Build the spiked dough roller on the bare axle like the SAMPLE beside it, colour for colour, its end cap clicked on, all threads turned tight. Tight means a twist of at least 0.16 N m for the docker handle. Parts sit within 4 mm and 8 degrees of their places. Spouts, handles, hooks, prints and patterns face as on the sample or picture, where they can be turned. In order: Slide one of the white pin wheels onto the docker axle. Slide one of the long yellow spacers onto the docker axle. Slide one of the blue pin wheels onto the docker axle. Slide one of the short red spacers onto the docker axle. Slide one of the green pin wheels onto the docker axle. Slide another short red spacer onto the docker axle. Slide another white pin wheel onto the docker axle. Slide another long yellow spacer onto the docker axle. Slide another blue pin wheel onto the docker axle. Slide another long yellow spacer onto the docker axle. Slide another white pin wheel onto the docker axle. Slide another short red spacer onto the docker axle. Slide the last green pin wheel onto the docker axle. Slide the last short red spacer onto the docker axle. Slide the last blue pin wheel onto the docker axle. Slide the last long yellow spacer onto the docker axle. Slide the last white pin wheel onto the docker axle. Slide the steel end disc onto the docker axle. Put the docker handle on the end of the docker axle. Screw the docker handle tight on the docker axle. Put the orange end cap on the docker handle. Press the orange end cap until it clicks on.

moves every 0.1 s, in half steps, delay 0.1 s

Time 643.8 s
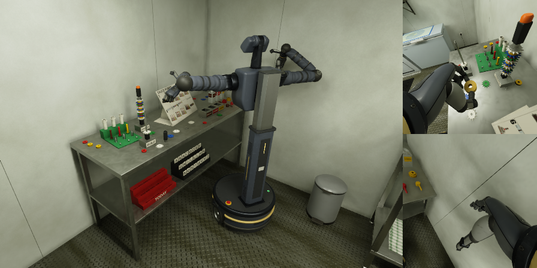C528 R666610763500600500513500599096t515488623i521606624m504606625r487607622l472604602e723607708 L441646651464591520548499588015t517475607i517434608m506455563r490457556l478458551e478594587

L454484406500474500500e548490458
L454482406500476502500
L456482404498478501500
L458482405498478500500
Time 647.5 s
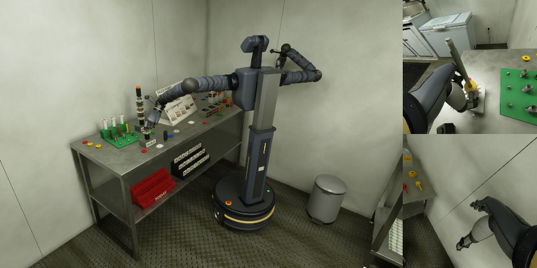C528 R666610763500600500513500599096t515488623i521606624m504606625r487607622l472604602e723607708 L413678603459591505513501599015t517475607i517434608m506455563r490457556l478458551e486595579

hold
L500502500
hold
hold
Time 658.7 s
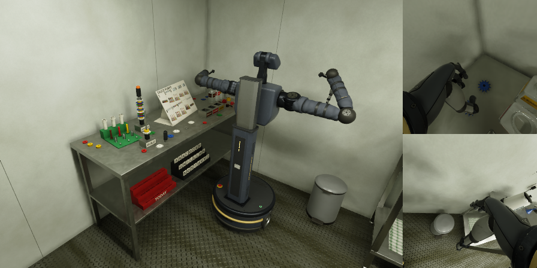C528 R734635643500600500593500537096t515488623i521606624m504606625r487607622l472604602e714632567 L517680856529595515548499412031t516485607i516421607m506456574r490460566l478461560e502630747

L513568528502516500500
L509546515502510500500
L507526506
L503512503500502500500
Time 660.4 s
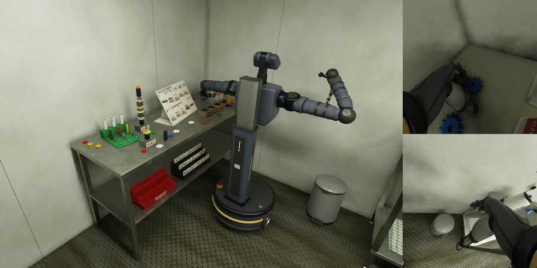C528 R734635643500600500593500537096t515488623i521606624m504606625r487607622l472604602e714632567 L519707865531594512535501406031t516485607i516421607m506456574r490460566l478461560e515643758

Li499500500
hold
Lt499500500
hold
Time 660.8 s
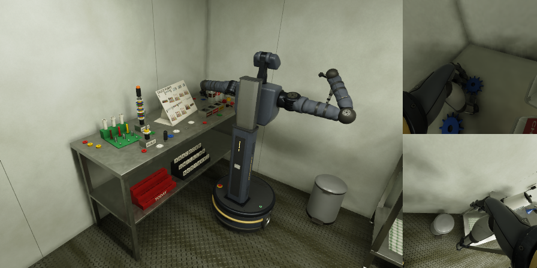C528 R734635643500600500593500537096t515488623i521606624m504606625r487607622l472604602e714632567 L520707865531594512535500406031t516485607i516421607m506456574r490460566l478461560e515643758

hold
Lt501492499i501509500
Lt500496500i500503500
Lt500491499i501508498m500500498r500500498l501500498
Lt500494498i501506498m500500497r500500497
Lt500493498i501507498m500500497l501500497
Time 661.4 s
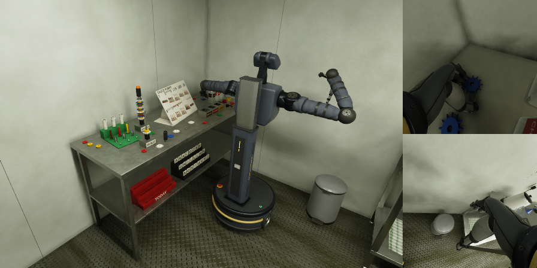C528 R734635643500600500593500537096t515488623i521606624m504606625r487607622l472604602e714632567 L520707865531594512535500406025t516481607i516426607m506456574r490460566l479461559e515643758

Lt500496499i500505499m500500497r500500497
Lr500499498l500499499
Lt500497500
Lt500495499i501505499
L500490500t500494499i501506499
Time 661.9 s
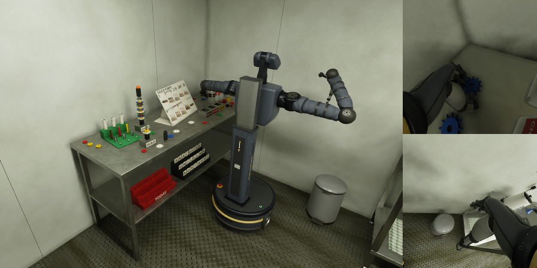C528 R734635643500600500593500537096t515488623i521606624m504606625r487607622l472604602e714632567 L520707865531594512535501406021t517478606i517428607m506456570r490459562l479460556e515643758

L500468498t499493499i501507499l500500499
L499436489t500492498i501508498m500500499r500500499
L494410476t500491498m500500498r500500498l500500498
L489402460500498500500t500490497i501509497m500500497r500500497l500499498
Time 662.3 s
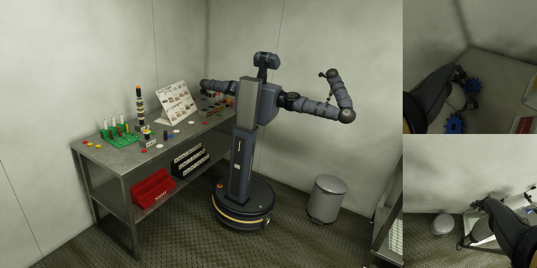C528 R734635644500600500593500537096t515488623i521606624m504606625r487607622l472604602e714632567 L520700864530595512535500406020t517477606i517429607m506456569r490459562l478460556e512640756

L489404448i501510497m500500497l501499498
L487408439t501489496i502510496m500500497r500499498l500499498
L487410437i502511496r500499498e454458439
L485412436t500488496
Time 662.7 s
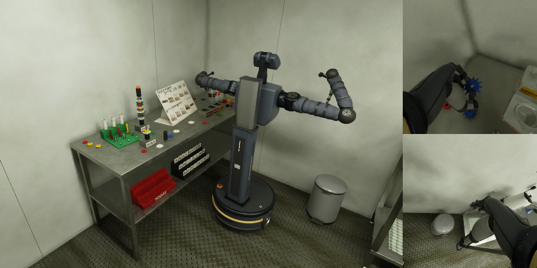C528 R734635644500600500593500537096t515488623i521606624m504606625r487607622l472604602e714632567 L517679853530595512536501407020t517477607i517429607m506456566r490459559l479459553e500628745

L484414434t500487496i502512496
L484414434t500487495i502513495
L485412436t500486495m500499499
L485410436498500500500t500485494i502514494r500499499l501500499
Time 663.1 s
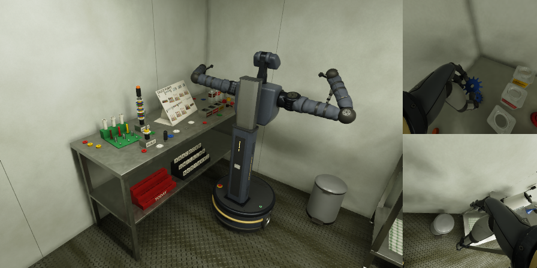C528 R734635643500600500593500537096t515488623i521606624m504606625r487607622l472604602e714632567 L513659839530595513536501407019t518477607i517430608m506456565r490458558l478459553e492620731

L485410438t500486495i502513495
L487410439m500500499r499499498
L489410439500500498500t500487495i502512495
L489410439l500499499
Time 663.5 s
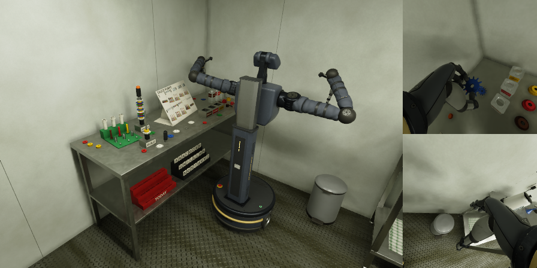C528 R734635643500600500593500537096t515488623i521606624m504606625r487607622l472604602e714632567 L510639825530595512536501407020t518477607i517430608m506455564r490457557l479459552e488615720

L491410440498500500500
L493422445
L497440456
L499462473500500500500
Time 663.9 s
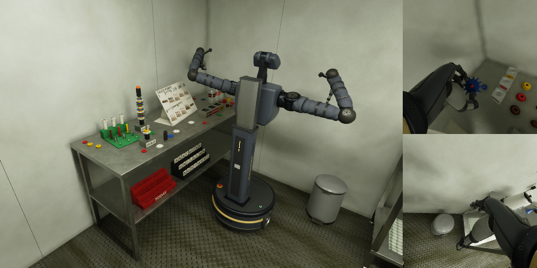C528 R734635643500600500593500537096t515488623i521606624m504606625r487607622l472604602e714632567 L508620812530595512537500407020t518477607i517430608m506455563r489457556l478458551e487611712

L499486489t499491497i501508497
Lt499495498i501505498
L500500502
hold
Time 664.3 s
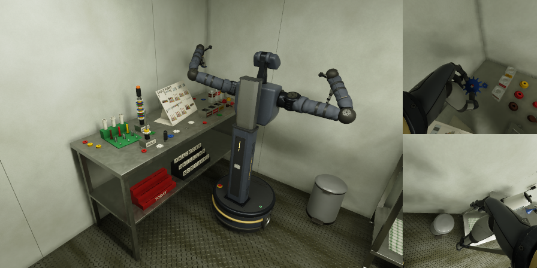C528 R734635643500600500593500537096t515488623i521606624m504606625r487607622l472604602e714632567 L508615808530595513537501407020t518477607i517430608m506455563r489457556l478458551e487610710

R500500500 L500500500t499494498
B500500502
B500500507
B500500515
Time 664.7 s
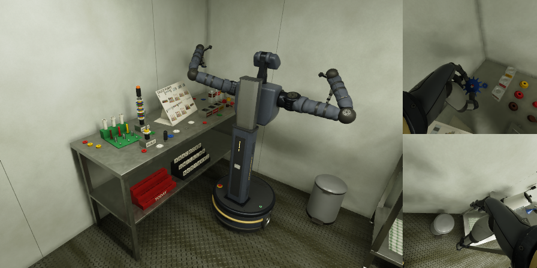C528 R734635644500600500593500537096t515488623i521606624m504606625r487607622l472604602e714632567 L508615808530595512537500407020t518477607i517430607m506455563r489457556l478458551e487610710

B500500523
L498500500 B500500531
R500500502 B500500538
L499500498 B500500545
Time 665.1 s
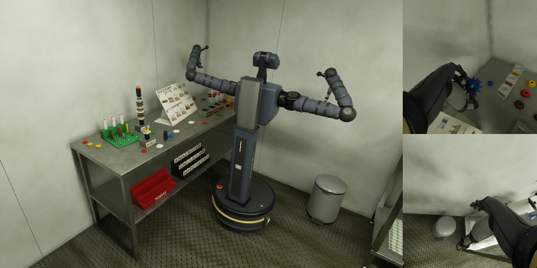C528 R734635653500600500590500543096t515488623i521606624m504606625r487607622l472604602e719632575 L497615801529595514543500410020t518477607i517430607m506455563r489457556l478458551e483610703

L499500498 B500500551
B500500557
L498500500 B500500562
B500500567
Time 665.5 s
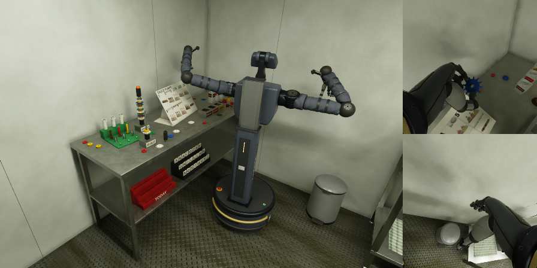C528 R731635674500600500582500557096t515488623i521606624m504606625r487607622l472604602e728632595 L474615783526595519557500418020t518477607i517430607m506455563r489457556l478458551e476610684

R500500502 B500500571
B500500575
L500500498500498500500 B500500577
B500500579
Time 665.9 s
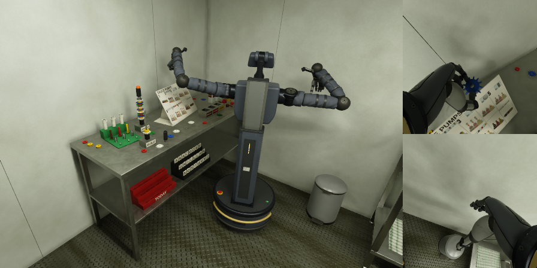C528 R722635702500600500568500573096t515488623i521606624m504606625r487607622l472604602e736631624 L447615753522595524573500432020t518477607i517430607m506455563r489457556l478458551e470610656

B500500581
B500500582
B500500581
B500500580
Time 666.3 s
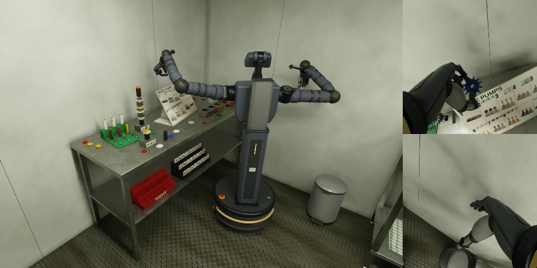C528 R704635731500600500548500588096t515488623i521606624m504606625r487607622l472604602e737631659 L425615712515595529588500453020t518477607i517430607m506455563r489457556l478458551e472610624

L500498500 B500500578
B500500576
L500500500 B500500573
B500500569
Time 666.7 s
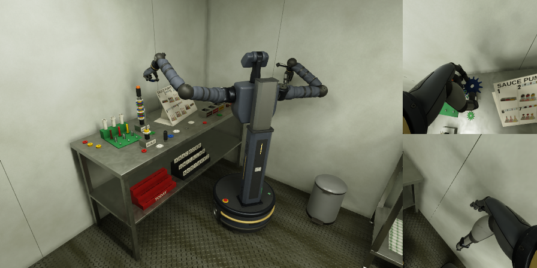C528 R680635754500600500525500597096t515488623i521606624m504606625r487607622l472604602e730631692 L414615668508595532597500475020t518477607i517430607m506455563r489457556l478458551e481610594

B500500563
B500500558
B500500553
R502500499 L501500502 B500500547
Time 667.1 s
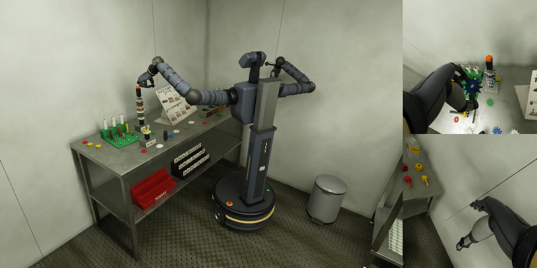C528 R657635768500600500506500600096t515488623i521606624m504606625r487607622l472604602e718631717 L413615630501595533600500495020t518477607i517430607m506455563r489457556l478458551e493610571

B500500540
L500500502 B500500532
B500500525
L500498502 B500500518
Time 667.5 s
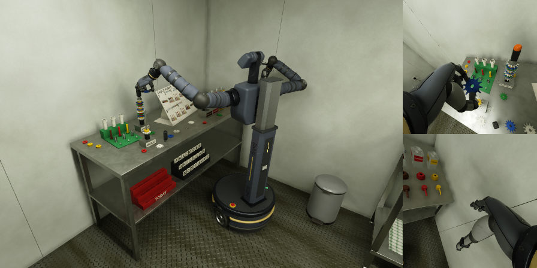C528 R641635774500600500493500600096t515488623i521606624m504606625r487607622l472604602e708632732 L416615607497595532600500508020t518477607i517430607m506455563r489457556l478458551e504610559

R502500500 L499498504500502500500 B500500510
hold
hold
hold
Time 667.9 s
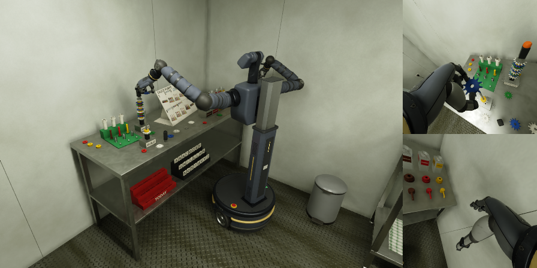C528 R637635775500600500489500599096t515488623i521606624m504606625r487607622l472604602e705632735 L418615601496595532599500511020t518477607i517430607m506455563r489457556l478458551e506610555

L501524490500490500500
L501552480500480500500
L501576471500474500500
L502586468500470500500
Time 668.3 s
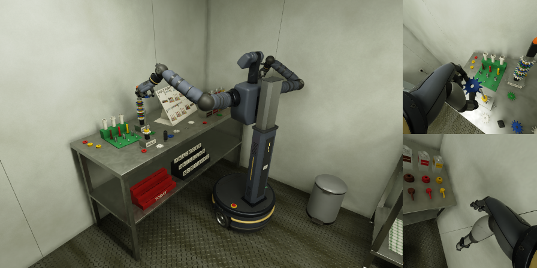C528 R637635776500600500489500599096t515488623i521606624m504606625r487607622l472604602e705632735 L418623599493595532598500521020t518477607i517430607m506455563r489457556l478458551e509611554

L503570474500474500500
L502548482500482500500
L501528488500490500500
L500514492500494500500
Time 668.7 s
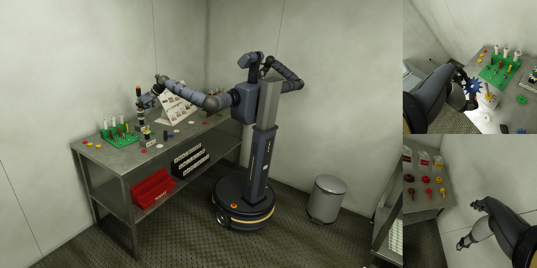C528 R637635775500600500489500599096t515488623i521606624m504606625r487607622l472604602e705632735 L418637593488594531593500537020t518477607i517430607m506455563r489457556l478458551e516612551

R498500500
hold
hold
hold
hold
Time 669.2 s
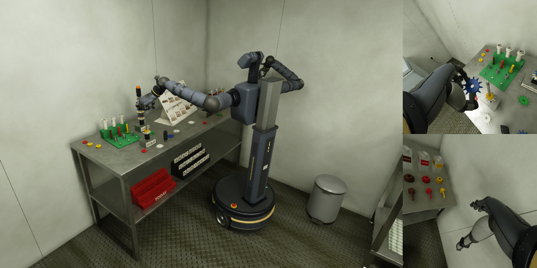C528 R637635775500600500489500599096t515488623i521606624m504606625r487607622l472604602e705632735 L418638593487594530592500538020t518477607i517430607m506455563r489457556l478458551e517612550

L491500518499500496500
L482500539500500492500
R500500502 L478502546501500490500
L481502541500498492500
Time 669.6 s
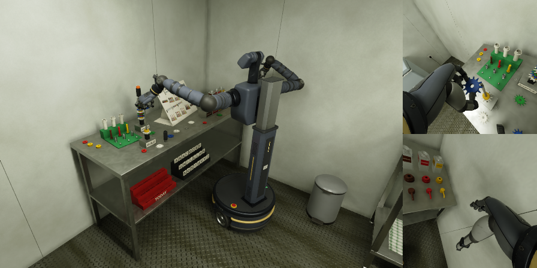C528 R637635775500600500489500599096t515488623i521606624m504606625r487607622l472604602e705632735 L415638598491595530592496538020t518477607i517430607m506455563r489457556l478458551e512611552

L490508524499498496500
L498514508500500498500
L500520500
L500524500
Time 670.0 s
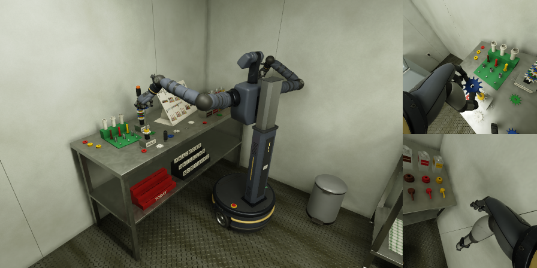C528 R637635776500600500489500599096t515488623i521606624m504606625r487607622l472604602e705632735 L414641603494595530592493539020t518477607i517430607m506455563r489457556l478458551e506611555

L500526500
L500524500
L500514500
hold
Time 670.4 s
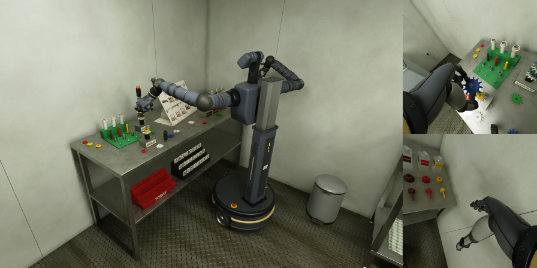C528 R637635776500600500489500599096t515488623i521606624m504606625r487607622l472604602e705632735 L414646603494595530592493539020t518477607i517430607m506455563r489457556l478458551e507612555

hold
L500520500
L500544500
L500562500
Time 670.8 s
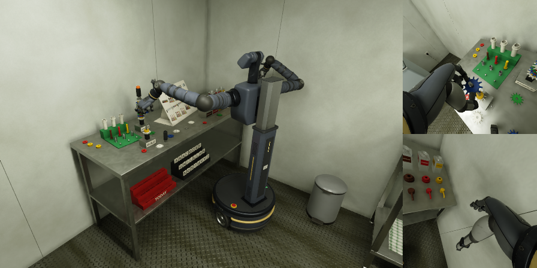C528 R637635776500600500489500599096t515488623i521606624m504606625r487607622l472604602e705632735 L414649603494595530592493539020t518477607i517430607m506455563r489457556l478458551e507612554

L500574500
L500578500
L500578500
L500572500
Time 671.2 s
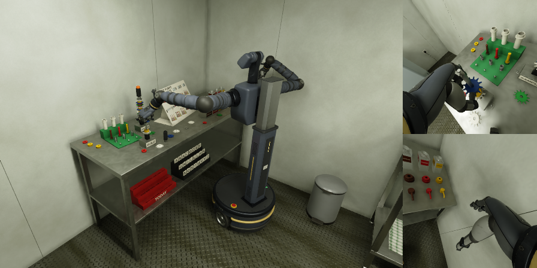C528 R637635775500600500489500599096t515488623i521606624m504606625r487607622l472604602e705632735 L413666603494595530592493539020t518477607i517430607m506455563r489457556l478458551e508613554

L500560500
L500542500
L502526500
L502514500
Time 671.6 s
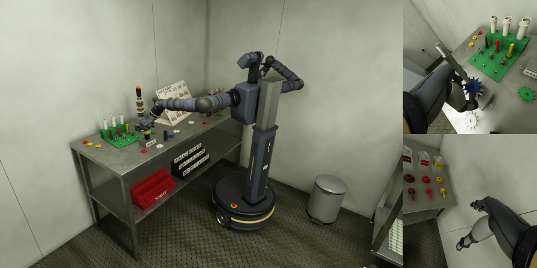C528 R637635775500600500489500599096t515488623i521606624m504606625r487607622l472604602e705632735 L413677603494595530592493539020t518477607i517430607m506455563r489457556l478458551e506614554

L500504500
hold
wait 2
Lt499497499i500502499m500500502r500501502l500501501
Lt498502500i499498500m500501507r500501503l501502505
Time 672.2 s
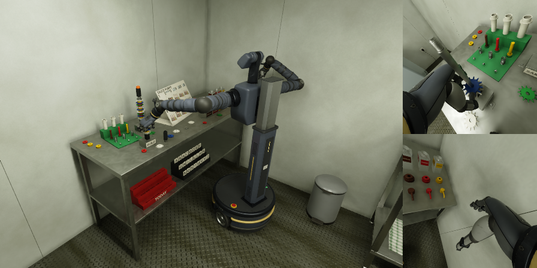C528 R637635775500600500489500599096t515488623i521606624m504606625r487607622l472604602e705632735 L413679603494595530592493539020t518477607i517430607m506455563r489457556l478458551e506615554

Lt498505500i499495500m500500508r500502508l501503506
Lt498506500i499494500m500500506r500501505l501502507
Lt500504500m500500505
Lr500500502l500500502
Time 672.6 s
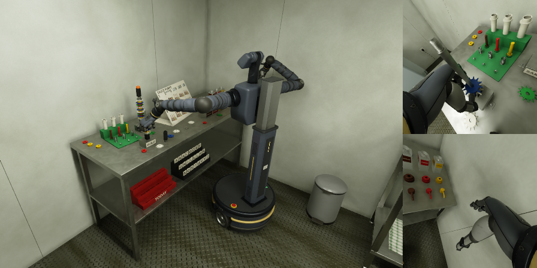C528 R637635776500600500489500599096t515488623i521606624m504606625r487607622l472604602e705632735 L413679603494595530592493539026t516481607i516425607m506456571r490459562l479461557e506615554

Ll500500501
Li500501500r500500502
Lr500500502
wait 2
L503484495t500502500i500498500
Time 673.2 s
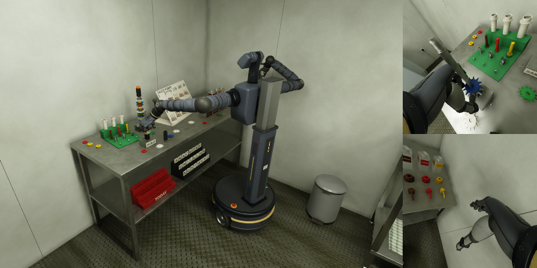C528 R637635775500600500489500599096t515488623i521606624m504606625r487607622l472604602e705632735 L413679603494595530592493539028t516483607i516424607m506456574r490459565l478461559e506615554

L506468485
L515470467e530496487
L521482450e542498482
L518494453
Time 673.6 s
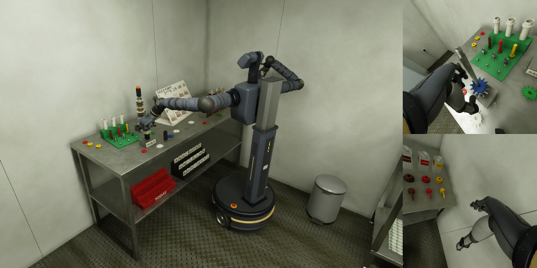C528 R637635776500600500489500599096t515488623i521606624m504606625r487607622l472604602e705632735 L416673597494595530592493539031t516485607i516422607m506456574r490459566l478461559e510614553

L510508461501504502500
L497532456505510505500
L487554447508514508500
L481574454510516511500
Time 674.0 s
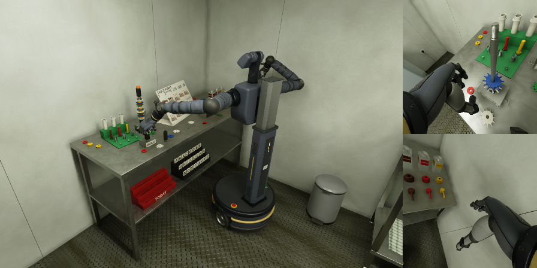C528 R637635776500600500489500599096t515488623i521606624m504606625r487607622l472604602e705631735 L417678587493594533594495534031t516485607i516422607m506456574r490459566l478461559e516615550

L477584467512518511500
L483574485508514508500
L493554496503508505500
L500528502501504502500
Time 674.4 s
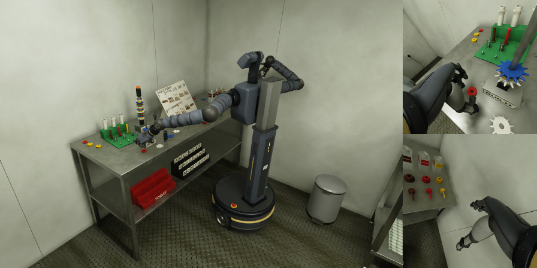C528 R636635775500600500489500599096t515488623i521606624m504606625r487607622l472604602e705631735 L413694582491591541597499523031t516485607i516422607m506456574r490459566l478461559e515625549

hold
hold
hold
hold
L496516499t500497500
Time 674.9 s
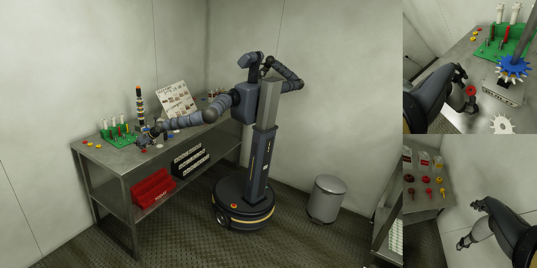C528 R637635775500600500489500599096t515488623i521606624m504606625r487607622l472604602e705631735 L413696582491591541598500522031t516485607i516422607m506456574r490459566l478461559e515627549

L493532496t500494499i501506499m500500499r500500499l501500499
L493540496t500498499i500503500m500500501r500501501l501500500
L494542499t500495499i500505499m500501500r500501500
L496534499t501489497i501510497m500500498r500500498l500499498e489516503
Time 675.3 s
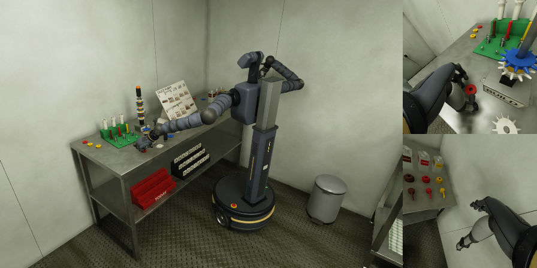C528 R637635775500600500489500599096t515488623i521606624m504606625r487607622l472604602e705631735 L412702581491591541598500522025t516480606i517426607m506456573r490459565l479461559e512630550

L499522498t500499500i500502500m500500499r500499500l500499500e497514503
L500510500t500504501i499497502m500500501r500500501l500500501e500506500
Lt501507502i499493503
Lt500505501i499496501
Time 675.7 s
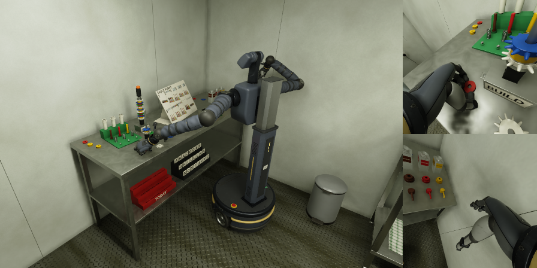C528 R637635776500600500489500599096t515488623i521606624m504606625r487607622l472604602e705632735 L411707581491591541598500522019t517477605i517429607m506456573r490459565l479460559e511632550

hold
hold
hold
Lt500492500i500504500
Lt500489500
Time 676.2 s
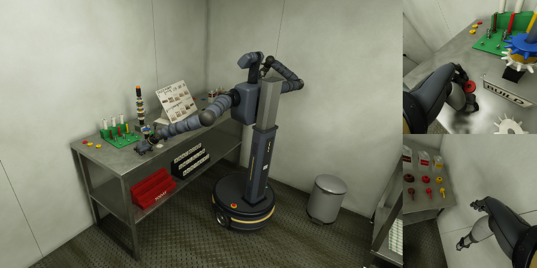C528 R637635776500600500489500599096t515488623i521606624m504606625r487607622l472604602e705632736 L411707581491591541598500522025t517481606i516426607m506457574r490460566l479461560e511632550

Li501505500
Lt500495500i500505500
Lt499503499i500503499
Lt500494497i502512495m500500497r500500497l500500498
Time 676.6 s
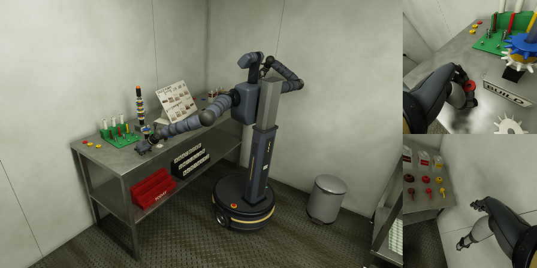C528 R637635776500600500489500599096t515488623i521606624m504606625r487607622l472604602e705632736 L411707581491591541598500522014t518473607i517430608m506457574r490460566l479461560e511632550

Lt501484492i504519490l501500497
Lt501485494i503515493m500500497r500500497
Lm500500497r500500497l501499497
Lt500489496i501511495m500500497r500500497
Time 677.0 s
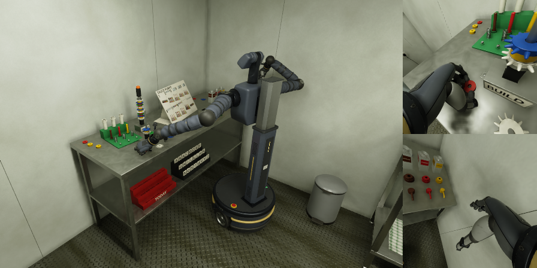C528 R637635775500600500489500599096t515488623i521606624m504606625r487607622l472604602e705632736 L411707581491591541598500522014t518474606i518432607m506457571r490460563l479461557e511632550

Lt500494498i500507497m500500497l500500498
Lm500500497r500500497l500500498
Lm500500497l500500498
L500488500t501491497i502510497m500500497r500499497l500499498
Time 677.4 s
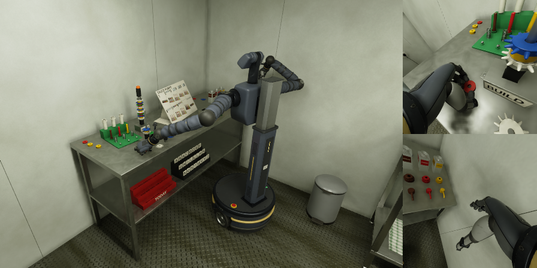C528 R637635776500600500489500599096t515488623i521606624m504606625r487607622l472604602e705632736 L411707581491591541598500522014t518474606i517432607m506456567r490460560l479460554e511632550

L500466500m500500497l500499498
L501436502500502500500r500499498
L507412504
L511398507500504500500t500491497m500499499r500499499l500499499
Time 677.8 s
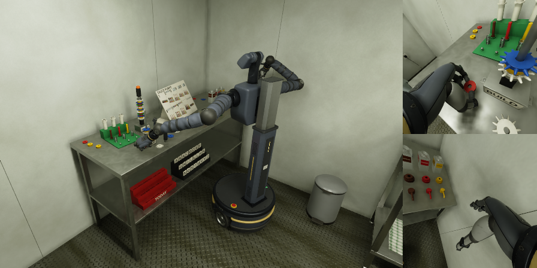C528 R637635775500600500489500599096t515488623i521606624m504606625r487607622l472604602e705632736 L411697581491591541598500521014t518474606i518433608m506456564r490459557l478459552e513630549

L512394511t500490497
L511394515500504500500t500489496i501511495r500499499
L510396519500506500500t501487495i502513494m500499499r499498499e513484497
L505396522500506500500t501486494i502514494e506486500
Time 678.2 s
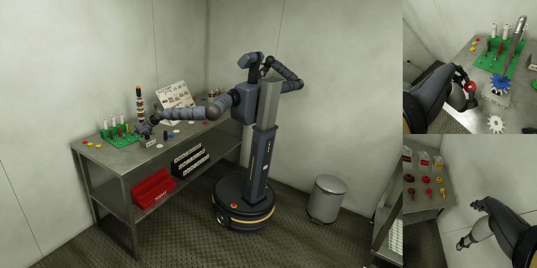C528 R637635775500600500489500599096t515488623i521606624m504606625r487607622l472604602e705632736 L414674584492591541598500519015t518474607i517433608m506455563r490458556l478458551e519622548

L502396525500506500500t501484494i503515493e495478505
L498400531t501483493i503516492
L495402538502504500500
L495414538502504500500t501486494i502514493
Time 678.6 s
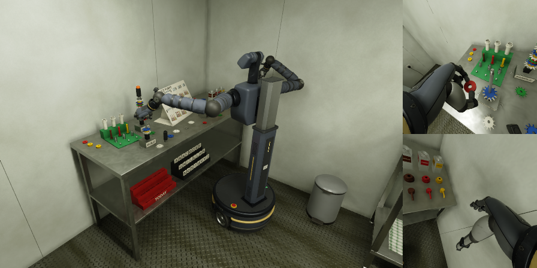C528 R637635775500600500489500599096t515488623i521606624m504606625r487607622l472604602e705632735 L414651590494591541599500515015t518474607i518433608m506455562r489457556l478458551e518618549

L498436532t501485494i502515493
L498460522500502500500t501486494i502514493
L499484510t500491496i501509496
L500498502t500493497i500507497
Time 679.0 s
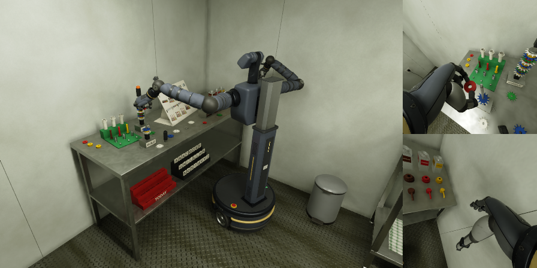C528 R637635776500600500489500599096t515488623i521606624m504606625r487607622l472604602e705632736 L414638596494591541599500513015t518474607i518433608m506455562r489457556l478458551e514613551

hold
Li501507497
hold
hold
L498500524
